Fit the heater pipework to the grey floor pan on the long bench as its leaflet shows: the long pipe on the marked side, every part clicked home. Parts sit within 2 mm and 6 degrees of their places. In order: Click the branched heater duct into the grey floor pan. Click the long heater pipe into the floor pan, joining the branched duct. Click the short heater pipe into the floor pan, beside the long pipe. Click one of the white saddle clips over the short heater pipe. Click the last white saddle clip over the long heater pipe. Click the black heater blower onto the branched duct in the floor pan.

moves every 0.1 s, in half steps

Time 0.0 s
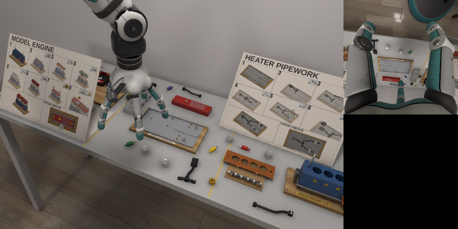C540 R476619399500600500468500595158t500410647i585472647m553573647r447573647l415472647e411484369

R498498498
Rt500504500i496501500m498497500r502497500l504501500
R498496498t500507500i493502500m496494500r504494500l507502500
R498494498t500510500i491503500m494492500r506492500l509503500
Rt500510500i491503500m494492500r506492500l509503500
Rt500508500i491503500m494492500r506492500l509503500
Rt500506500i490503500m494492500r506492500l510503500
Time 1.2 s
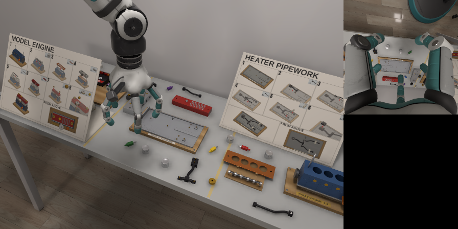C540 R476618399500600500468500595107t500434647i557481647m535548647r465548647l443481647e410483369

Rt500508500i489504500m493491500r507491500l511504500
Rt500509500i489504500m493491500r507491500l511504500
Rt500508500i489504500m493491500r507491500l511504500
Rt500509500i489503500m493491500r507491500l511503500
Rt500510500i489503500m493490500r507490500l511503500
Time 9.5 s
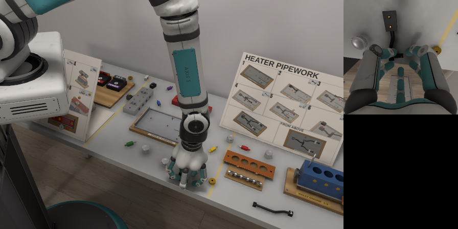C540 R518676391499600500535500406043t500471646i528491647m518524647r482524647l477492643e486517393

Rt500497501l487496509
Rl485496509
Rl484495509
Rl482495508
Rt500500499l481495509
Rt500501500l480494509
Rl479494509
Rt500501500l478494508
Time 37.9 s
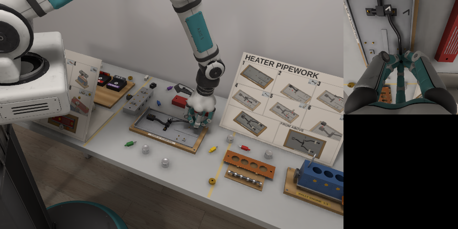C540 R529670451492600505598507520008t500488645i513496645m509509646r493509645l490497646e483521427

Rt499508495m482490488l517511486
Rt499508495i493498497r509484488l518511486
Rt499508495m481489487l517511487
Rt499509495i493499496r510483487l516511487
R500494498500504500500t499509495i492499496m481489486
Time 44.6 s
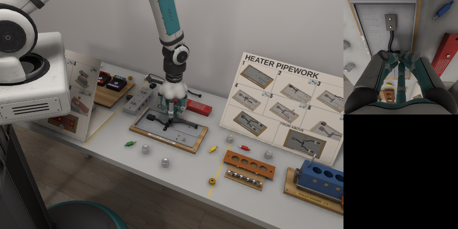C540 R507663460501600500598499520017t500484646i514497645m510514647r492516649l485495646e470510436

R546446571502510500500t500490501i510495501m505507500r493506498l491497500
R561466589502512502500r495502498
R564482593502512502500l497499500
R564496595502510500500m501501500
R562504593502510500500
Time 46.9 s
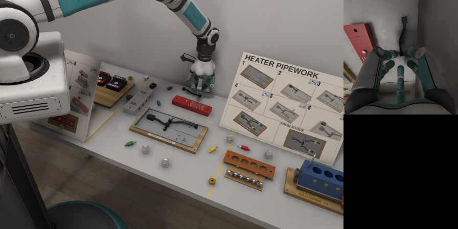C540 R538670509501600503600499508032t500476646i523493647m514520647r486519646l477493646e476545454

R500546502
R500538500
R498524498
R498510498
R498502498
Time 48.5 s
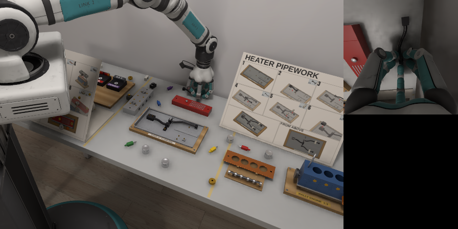C540 R538678509502600503599498510027t500479647i520494647m513518647r487518647l480493647e476553455

Rt500505500i495502500m497495500r503496500l505501500
Rt500505500i495502500m496495500r503496500l505502500
Rt500505500i495502500m496495500r503496500
Rt500506500i499500500m496495500r501500500l505502500
Rt500506499m499499499r500500499l505502500
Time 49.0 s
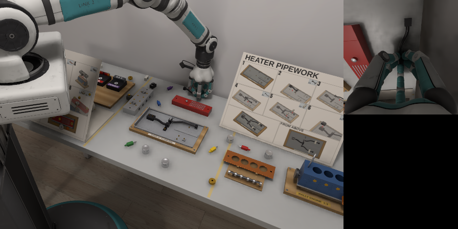C540 R538678510502600503599498510016t500485648i516495648m509512649r489514648l487496647e476552455

Rt500502499i500499499l505502500
Rl505502500
Rt500503499i496500499m497496498r502498499l502500499
Rt500509496i488503494m492489494r506492495l508503494
Rt500514492i481505489m488483488r511486490l515506489
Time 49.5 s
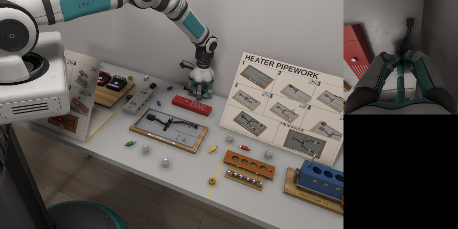C540 R538678510502600503599498510012t500488647i514497646m509511647r490513646l490497646e476552455

Rt500516490i478506486m485480484r513483487l520507485
R499494496i482503490l520507486
R497480495i483503489
R495466493m486482485
R494456489
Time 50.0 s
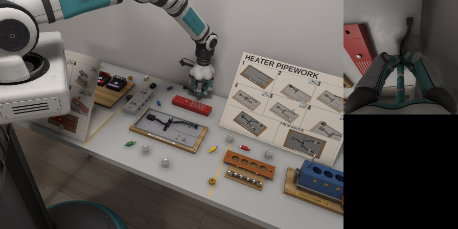C540 R538674509502600503599498510008t500490645i511499644m509510647r492511645l491497646e476549455

R493456484
R495462487
R496476491
R497488495
hold
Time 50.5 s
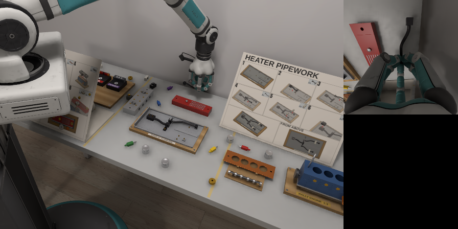C540 R537667507502600503599498510008t500490645i511499644m509510647r492511645l491497646e475540453

hold
hold
R494490480
R489482463r510486489l520506486
R484470441500498502500
R479464424
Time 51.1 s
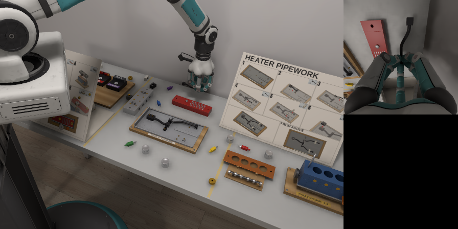C540 R535664500501600503599498511008t500490645i511499644m508510647r491511645l491497646e475533450

R477460407498498502500
R471460396498496502500
R469466387
R470478383498498500500
R468490383498496502500
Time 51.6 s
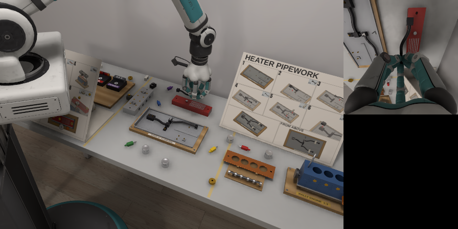C540 R529656475501600502599499513008t500490645i511499644m508510647r491511645l491497646e472513437

R468500383498496502500
R469512385498496502500
R470520389
R473524404498498502500
R478524422
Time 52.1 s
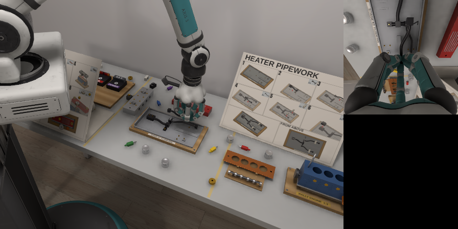C540 R520659443500600501599500517008t500490645i511499644m508510647r491511645l491497646e474507424

R485524446498498500500
R491524465
R494520480502500502500
R497516487505500505500m485483486r510487490
R500516492507500506500
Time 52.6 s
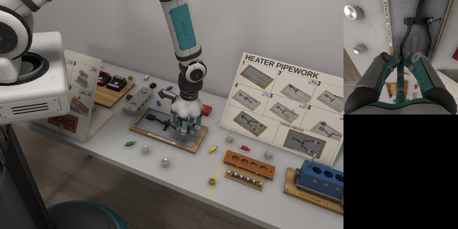C540 R517665434498600502598501517008t500490645i511499644m508510647r491511645l491497646e478510420

R499518496507500506500
R498516498505500505500
R498512498505500505500
hold
R498500498
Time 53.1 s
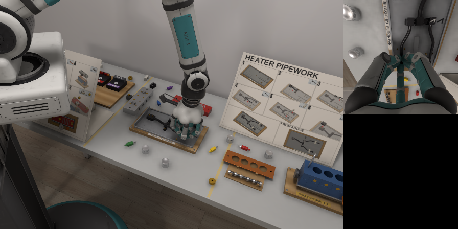C540 R517669434494600507598505518008t500490645i511499644m509510647r491511645l491497646e481514418

hold
Rm484484485
Ri483502489
hold
Rm484484486l520507486
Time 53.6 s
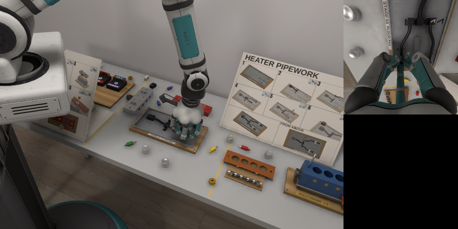C540 R517669434494600507598505518008t500490645i511499644m508510647r491511645l491496646e481514418

hold
hold
R498504498500496500500i482502489
R498510498500494500500
R498510498
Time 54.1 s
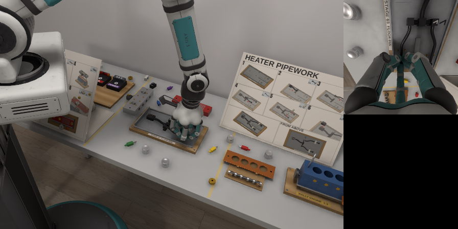C540 R517670434493600507598505520008t500490645i511499645m508510647r491511645l491497646e481515418

R498508500
R500506500r511487491
R500506498
hold
R498500498r511487490
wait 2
Rt500507496i491501494m492491493r506493495l511504493
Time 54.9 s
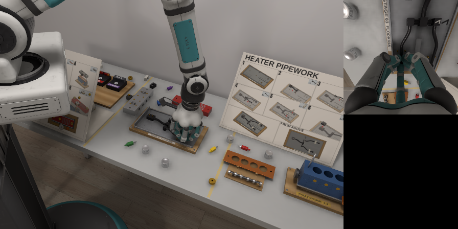C540 R517672434494600507598505520008t500490645i511499645m508510647r491511645l491497646e482516419

Rt500501500i500501500m500499500r500499500l501500500
Rt500499500i501500500m500501500r500501500l499500500
hold
Rt500499499i501499500m500500499r500500499l500500499
Rm500500499r499500499l499499499
Rt500495500i505498500m502503499r497504500l496498500
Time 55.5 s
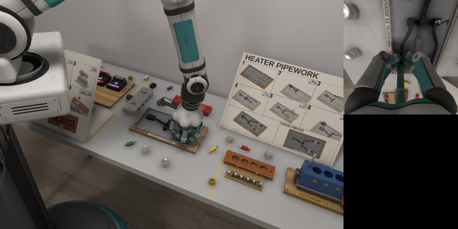C540 R517672434493600507598505520014t500488646i513499645m510512647r490513646l488496646e482516419

Rt500492500i510495500m504506499r495507500l492497500
Rt500492501i510494502m503505500r496506501l492497501
Ri505496502r498503501
Ri500499501r500501501
Rr501499500
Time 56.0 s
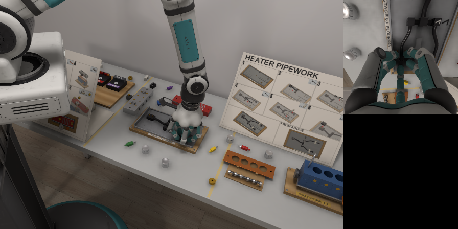C540 R517672434493600507598505520029t500479646i522493646m513517647r486519647l480493647e482516419

R498490500t500499500i499500500
R496474499498498498500r501499500l498500500
R482468508497500495500t500503500i497501500m497497500r502498500l503501500
R457478528495500495500t500507500i494502500m495494500r504495500l507502500
R440492542495500495500t500510500i491503500m494491499r506493500l510503500
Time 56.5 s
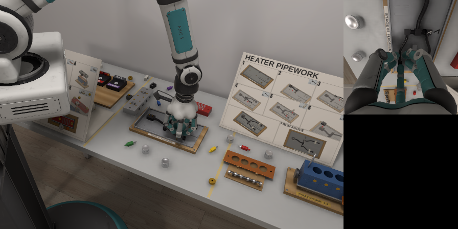C540 R513668437496600504598503520023t500481647i519494647m511515647r488516647l482494647e478511421

R435498547495500495500t500505500i495501500m496495499r506492500l506502500
R442500541495500495500t500505500i495501500m497496499r503496500l506502499
R455504529497500495500t500501500i498501499m499498499r501498499l503501499
R472504515t500506497i492503496m495493496r504494495l508503495
R489502504t500502500i497501500m499499500r502498500l502501500
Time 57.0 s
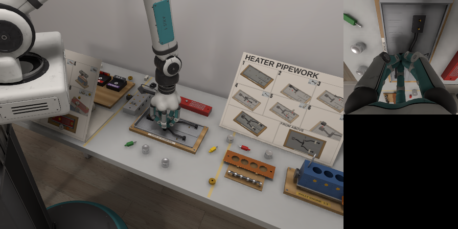C540 R500668447500600501598500520006t500489646i511496646m506508646r493509646l490497646e472509431

R498504500t500502499i496501498m498498498r502497498l504501498
R498510498t500503499m498497498r503496498l505501498
R498516498t500501499i499501499m500499500r501499499l502500499
R500518498t500503498i495502498m498497498r503496498l505502497
R498518498t500506497i492503496m496495497r505495497l508503496
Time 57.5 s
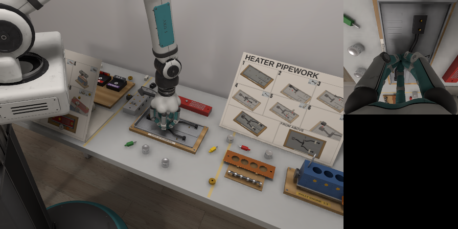C540 R500671447501600501598499520005t500489646i511496646m507508646r493508645l490496647e473511432

R498526498m495495496r505495497l508503495
R497532497
R497538497
R497540497
R497540497
hold
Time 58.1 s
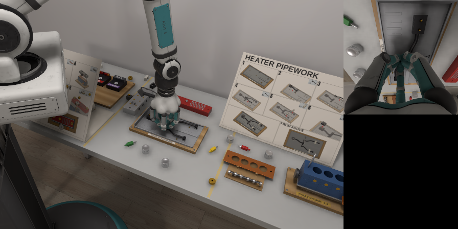C540 R500671447501600501598498520004t500489646i510496646m506507645r494507644l490496646e474512432

hold
R497520497
R497496497t500504498i494503497m497496498r503497499l506503497
R496460501500502502500t500501499i498501499m499498499r501498499l502501499
R490426508t500497500i502499500m501501500r499501499l498499500
R471416533500506500500t500494500i505498500m504505500r496506500l495498500
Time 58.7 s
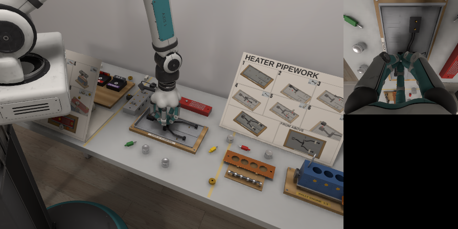C540 R500664448500600501598500519007t500488646i512496646m507509646r493509645l489496647e469505431

R448430561500508500500t500491500i508498500m505508501r494509501l492498500
R435460584500510500500t500490500i510497500m507510501r493511501l490497500
R426486597500510500500t500490500i511497500m507510501r493510501l489497500
R424500600500510502500
R424500598500510502500r498503500
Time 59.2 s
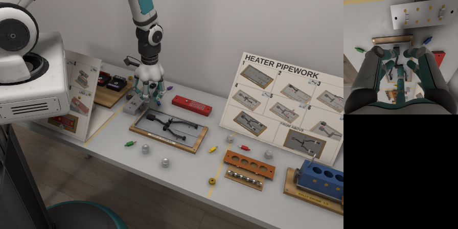C540 R483654471501600500599499511036t500474646i524492646m515520646r484521646l476492646e453498442

R424498598502510500500r500500501
R422498598502510500500
R424500598502510500500
R426500599502510500500
R424500600502510502500
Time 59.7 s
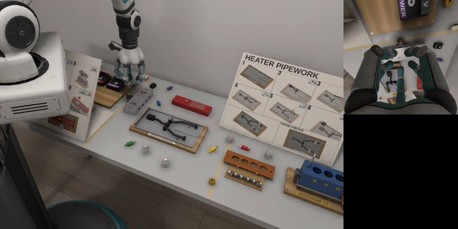C540 R463654498501600499600499501038t500473646i526492646m516522647r484522647l474492646e440502455

R424498600502510502500
R424498598502510500500
R424498598502510500500
R424498598502510500500
R424498598500510500500
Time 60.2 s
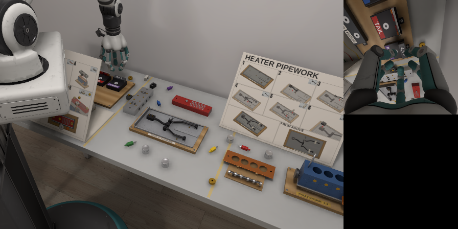C540 R442654526501600500600499492038t500473646i526492646m516522647r484522647l474492646e427509467

R424498598500510502500
R426498599502510502500
R426500597502510500500
R430506591502508500500
R441522573502508500500
